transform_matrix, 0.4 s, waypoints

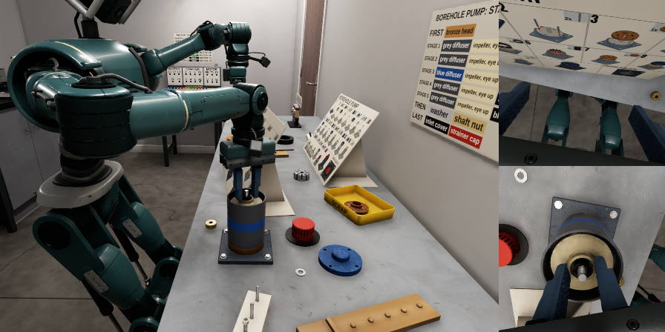R 431 -242 149, -1 0 -100, -93 -38 1, 28. L 404 101 280, 0 0 -100, 0 -100 0, 110. Base. Camera 425 -850 457, 2 93 -37, 100 -1 1
right matrix: 0.380 -0.925 -0.008 0.431 -0.925 -0.380 -0.003 -0.242 0.000 0.008 -1.000 0.149; gripper: 0.028
left matrix: 1.000 0.002 0.001 0.404 0.002 -1.000 0.000 0.101 0.001 0.000 -1.000 0.280; gripper: 0.110
base: 0.000 0.000 0.000

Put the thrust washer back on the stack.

right matrix: 0.379 -0.925 -0.008 0.431 -0.925 -0.379 -0.003 -0.242 0.000 0.008 -1.000 0.160
